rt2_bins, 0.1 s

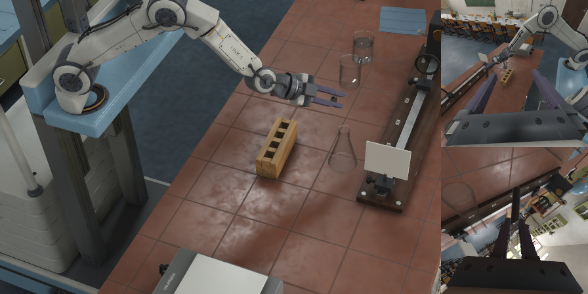R 898 86 165, 68 52 -51, -9 75 66, 18. L 528 297 453, 41 -84 -36, -89 -46 7, 80. Camera 1315 -1310 1411, -36 63 -69, 90 42 -8

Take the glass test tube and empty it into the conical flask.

0 132 129 127 135 133 125 217 128 128 128 128 128 128 0
